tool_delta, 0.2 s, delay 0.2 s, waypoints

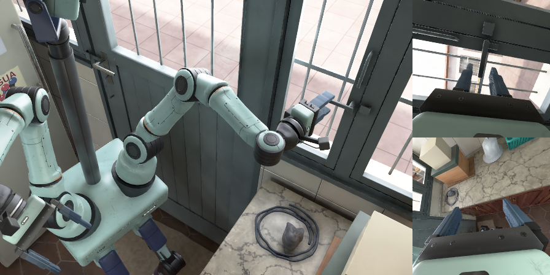R -292 759 377, 72 67 -21, -52 30 -80, 94. L 303 697 739, 73 0 68, 0 100 0, 39. Camera 1947, -1 75 67, 100 1 0

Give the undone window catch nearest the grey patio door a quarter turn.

R500500500 L499501523500501500500
